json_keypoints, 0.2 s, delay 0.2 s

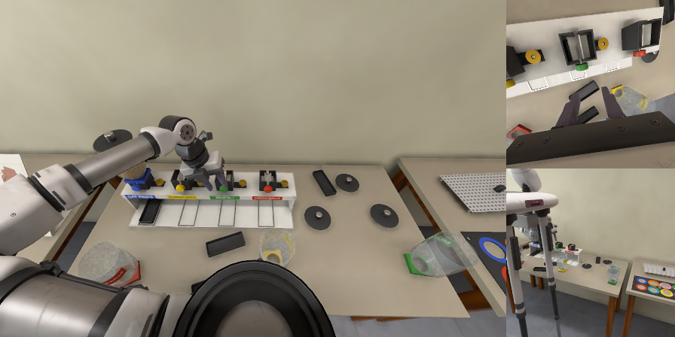R 610 119 239, 0 -27 -96, 4 -96 27, 40. Base. Head 1 49. Camera 250 0 732, 66 1 -75, 1 -100 0
{"arm": {"points": [610.0, 151.3, 354.8, 609.0, 147.6, 231.1, 611.6, 89.6, 247.6]}, "base": [0.0, 0.0, 0.000], "head": [0.009, 0.849]}

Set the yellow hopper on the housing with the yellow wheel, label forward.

{"arm": {"points": [608.7, 151.7, 355.7, 608.0, 148.0, 232.0, 610.6, 90.0, 248.4]}, "base": [-94.6, 29.9, -0.001]}
